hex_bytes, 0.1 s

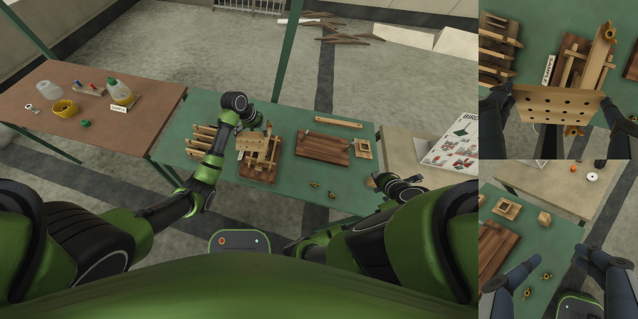R 559 633 205, 50 85 16, 31 0 -95, 50, tips 0 -34 146, 12 33 147, -12 33 147. L 54 645 480, 1 99 16, 100 0 -7, 126, tips 0 73 145, 12 -74 146, -12 -73 146. Base. Head 0 62. Camera 875, 0 88 47, 100 0 0

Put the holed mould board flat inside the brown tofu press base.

80080080080080080099F8008008008008008008008008007398F58067FC6E07C3182800800800800800800800800800800800800800800
